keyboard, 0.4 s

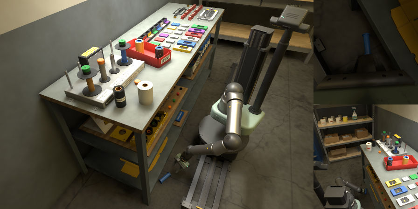R 123 1421 834, -49 86 -14, -61 -23 75, 45. Base. Camera 1546, -1 67 74, 100 1 0

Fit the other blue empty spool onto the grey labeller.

> a14 f31 w5 q3 j4
